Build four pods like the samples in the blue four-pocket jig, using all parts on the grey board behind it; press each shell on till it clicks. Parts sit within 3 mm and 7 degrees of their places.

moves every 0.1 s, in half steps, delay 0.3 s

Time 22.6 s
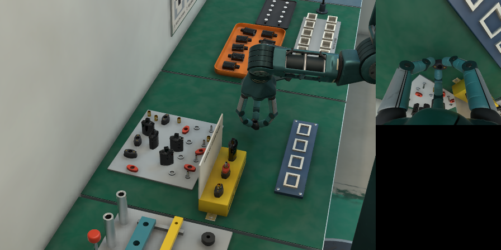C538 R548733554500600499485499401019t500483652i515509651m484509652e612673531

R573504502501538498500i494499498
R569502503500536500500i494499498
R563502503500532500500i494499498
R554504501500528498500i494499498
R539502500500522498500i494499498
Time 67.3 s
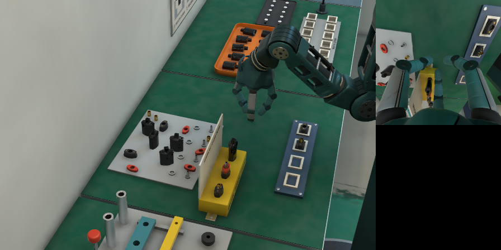C538 R537718545501600499575499434027t500478652i519511653m481511653e603699532

R396488522500488502500
R396492522500488502500
R396498522500490502500
R396508522500490502500
R400518521500490502500
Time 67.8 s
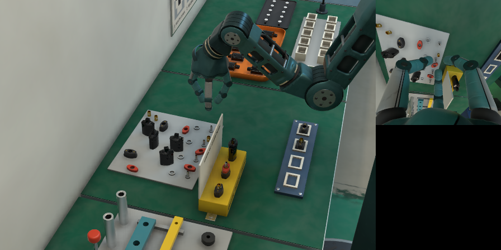C538 R509714552501600500582499443027t500478652i519511653m481511653e578692535

R418530517500490502500
R441540513
R468542506501496504500
R488534501
R500522498
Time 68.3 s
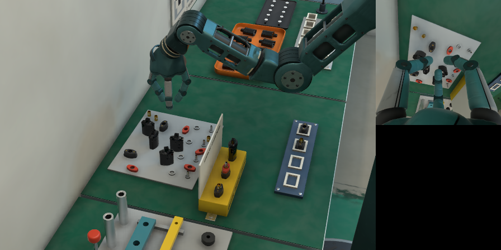C538 R487719556502600500587498450027t500478652i519511653m481511653e564684538

hold
hold
R500500500
hold
hold
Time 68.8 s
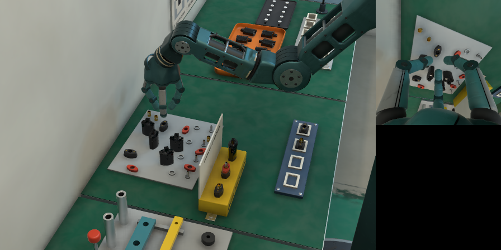C538 R484725557500600500587500451027t500478652i519511653m481511653e563683539

hold
R500506502
R500514502
R500524502
R500530502
R500536500
R500538500
R500536500
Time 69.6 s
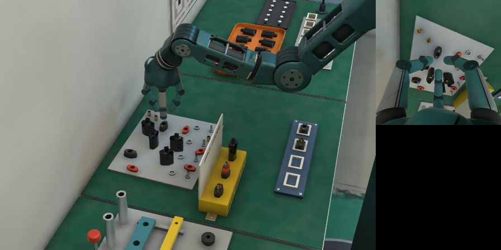C538 R484727557500600500587500451027t500478652i519511653m481511653e563683539

R500530500
R500522500
R500516500
hold
hold
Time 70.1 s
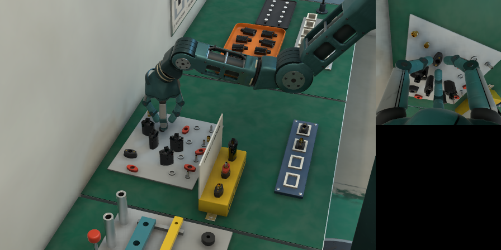C538 R484737557500600500587500451027t500478652i519511653m481511653e565684539

hold
Rt500505500i495497500m505497500
R500500500
Rt500505500i495497500
Rt500501500i498499499m502499499
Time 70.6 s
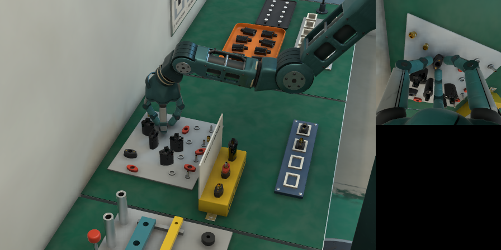C538 R484739557500600500587500451027t500478652i519511653m481511653e565684539

Rt500504498i494497497m506497497
Rt500506497i492495495m508495496
Ri493496496m507496496
Rt500507497i493496497m506496497
hold
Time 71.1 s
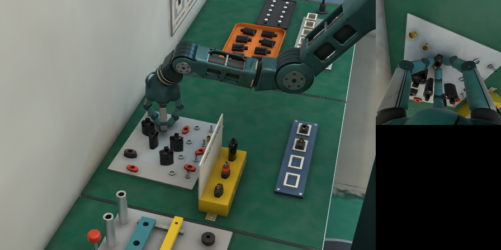C538 R484739557500600500587500451019t500481653i515509652m485508652e565684539

Rm505497498
hold
hold
R502484500
R508470500
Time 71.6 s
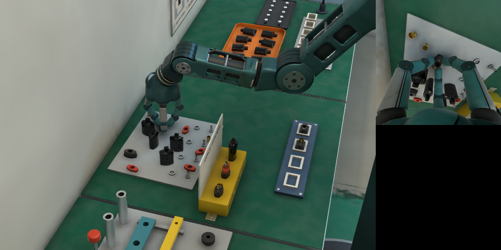C538 R484739557500600500587500451018t500481653i514508652m486508652e565684539

R533464502
R563466503500498500500i494495497m505496498
R588472498500496500500i494495497m505496498
R602478497500494500500i495495497m505496497
R609486491i495495497m505496497
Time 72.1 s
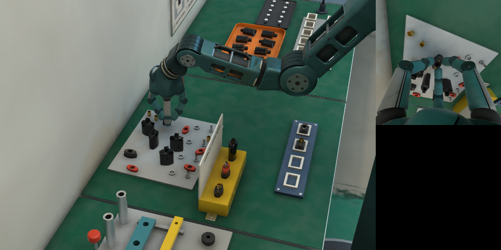C538 R491732557499600500587501451018t500481653i514508652m486508652e571688538

R608490485500496498500i495495497m504496497
R608492477500494498500i495494497m504496498
R606494471500494498500i495494497m504496498
R604498464498494500500i495494497m504496498
R603500458i495494497m504495498
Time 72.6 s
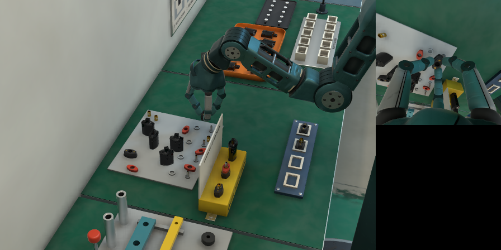C538 R516728555498600500589502455018t500481653i514508652m486508652e589696536

R599502452500496498500i495494497m504495498
R596502447500494498500i495494497m504495498
R590506440500494500500i495494497m504495498
R585508435500496500500i495494497m504495498
R581512430500496498500i496494498m504495498
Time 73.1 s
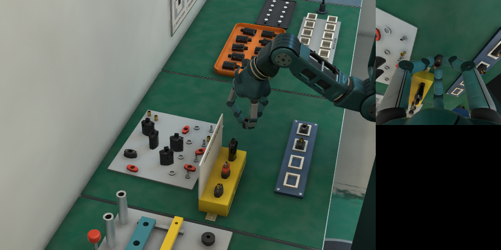C538 R543727544498600500591502459018t500481653i514508652m486508652e616700531

R577516427498494499500i496494498m503495498
R564520434i496494498m503495498
R550524446498496500500i495494497m503495498
R532526463i495494497m503495498
R517524479i496494497m503495498
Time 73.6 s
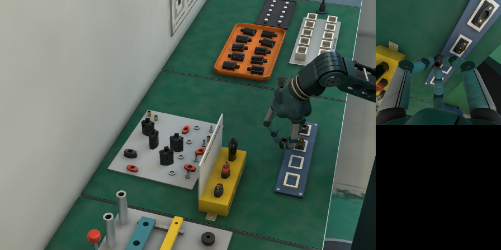C538 R565730526497600500593503464018t500481653i515508653m486508653e640696539

R506516490i496494497m503495498
Ri496494497m503495498
Ri496494497m503495498
Ri496494497m503495498
R500500500i496494498m503495498
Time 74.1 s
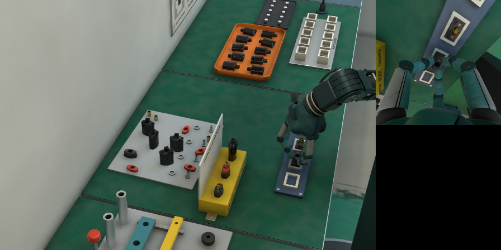C538 R571735519497600500594503465018t500481653i514508653m486508653e641693551

Ri496494498m503495498
Ri496494498m503495498
Ri496494497m503495498
Ri496494497m503495498
Ri496494497m503495498
Ri496494497m503495498
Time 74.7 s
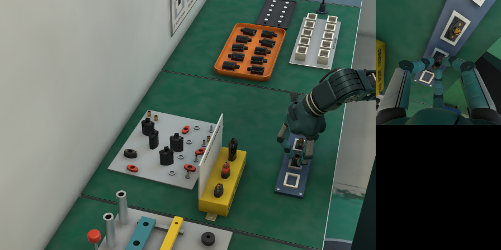C538 R571735519497600499594503465018t500481653i515508653m486508653e641693551

R500500500499500496500i496494497m503495498
R498502500499498494500i496494497m503495498
R498506500t500508497i496494498m503495498
R500508500i496494498m503495498
R502506500i496494498m503495498
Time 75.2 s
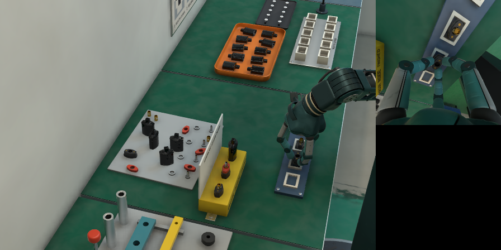C538 R571735519499600499594501465018t500481653i514508652m486508653e641693550

R500506500i495494497m503495498
R500504500i495494497m503495498
Ri495494497m503495498
Ri495494497m503495498
Ri495494497m503495498
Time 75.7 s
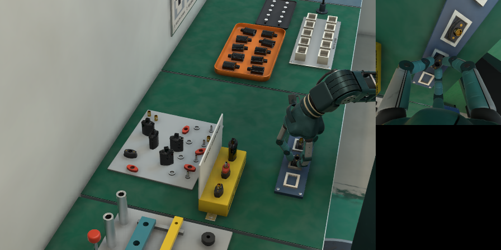C538 R571737519500600499594500466018t500481653i515508653m486508653e641693549

Rt500506498i497495498m502496499
Rt500502499i499498499m501499499
Rt500499500i501500500m499500500
Rt500499500i501501500m499501500
Rt500498500i502501500m498501500
Rt500498500i503501500m498501500
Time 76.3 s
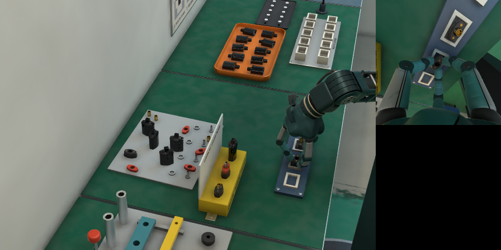C538 R571737519499600499594500466020t500480653i515509653m485509653e642693549

Rt500496500i505503500m495503500
Rt500498500
Rm497502500
Ri501501500
hold
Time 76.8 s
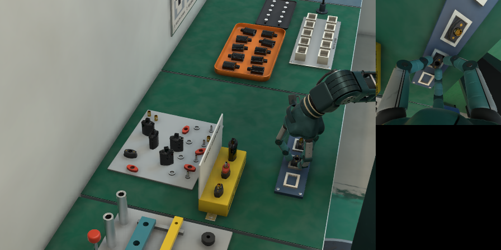C538 R571737519500600499594500466027t500477653i519511653m482511653e642693549

hold
R500482500
R497466503t500504500i497498500m503498500
R478452512500504500500t500507500i495497500m505497500
R458446521501510498500
R436446533501514498500t500505499i495497499m505497499
R420450543500516500500t500506498i493496497m507496497
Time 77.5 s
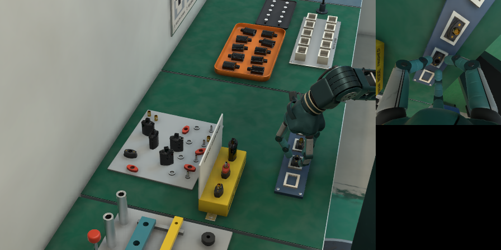C538 R570734519499600499594500466029t500477653i520512653m480511653e641694548

R411452549500518500500t500501500i498499500m502499500
R409456550502518500500t500504498i496498498m504498498
R409460550502518500500t500499500i501501501m499501501
R409464550502518500500
R407466550502518500500t500498501
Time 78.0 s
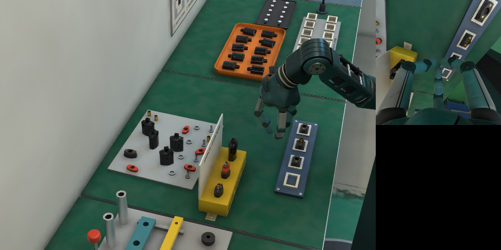C538 R553720529500600498589499454011t500486652i512507651m488507651e622700533

R407470550502518501500
R405472550502520501500
R406476552502520501500
R406480552502518501500
R403484551500518502500
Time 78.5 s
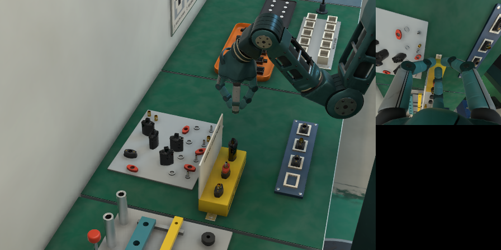C538 R529711542501600499580499440013t500485652i513507652m487507652e591697531

R403488551500520502500
R403494551500520502500
R403504551502520501500
R403516551502520501500
R409534548500518502500
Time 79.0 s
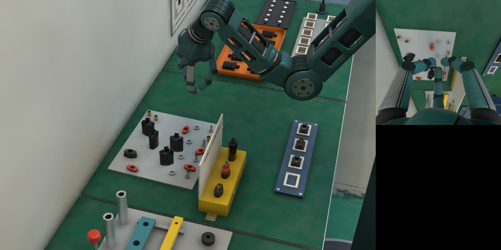C538 R503706556501600499568499427013t500485652i513507652m487507652e568686537

R418548543501516504500
R440562532501512504500
R460568520503508503500
R480560509
R492544502500502502500
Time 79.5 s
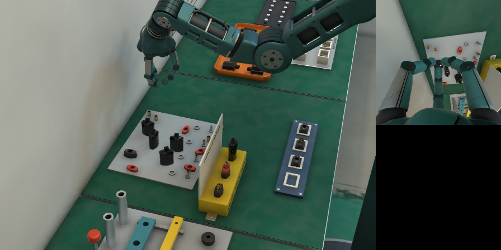C538 R477713570501600499553499415013t500485652i513507652m487507652e548668544

R498526499
hold
R500502498500500502500
hold
hold
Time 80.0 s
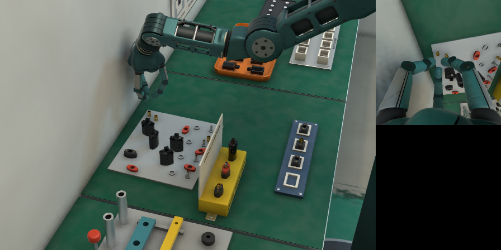C538 R473724573501600500551499414013t500485652i513507652m487507652e546665545

hold
hold
R500506500
R500514502
R499522502
R500528500
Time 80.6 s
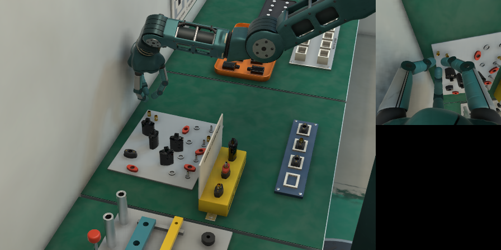C538 R473725572500600500551500414013t500485652i513507652m487507652e547666544

R500534500
R500540500
R500536500
R500532500
R500522500
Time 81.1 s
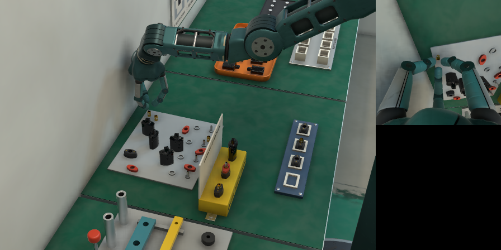C538 R473732573501600500551500414013t500485652i513507652m487507652e546665545

R500514500
R500508500
hold
hold
hold
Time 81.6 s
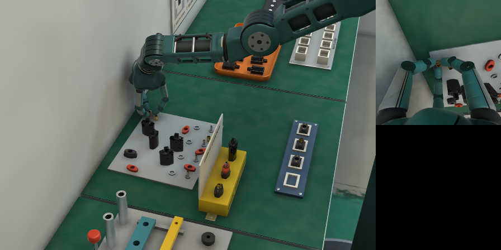C538 R473739572500600500551500414013t500485652i513507652m487507652e544662545

Rt500505500i496498500m504498500
hold
Rt500505500
Rt500501500i499500500m501500500
Rt500502498i497498498m503498498
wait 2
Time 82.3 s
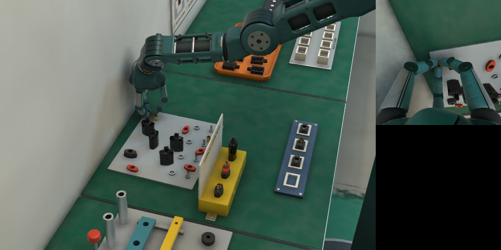C538 R473739573500600500551500414007t500489653i511506653m489506653e544661545

hold
hold
R502484500
R508470500
R528468495500504500500
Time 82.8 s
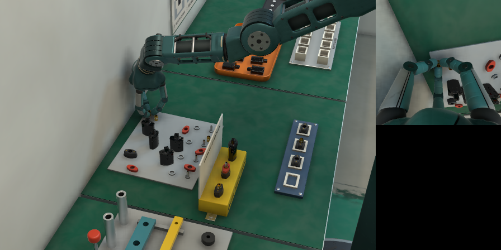C538 R473739573500600500551500414007t500489652i510506652m490506652e544661545

R548470492500508500500
R569474487500510500500
R591476483500512500500
R605480482500514498500
R607484482500514498500
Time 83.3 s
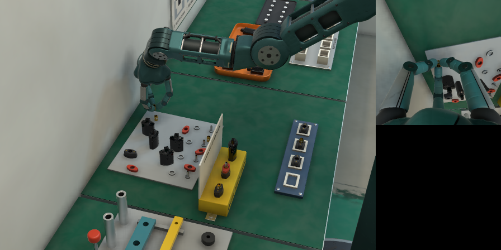C538 R478732572500600500548500412007t500489652i510506652m490506652e552672543

R607488482500514498500
R606492480500516498500
R606494480500516498500
R607494482500516498500
R607496482500514498500
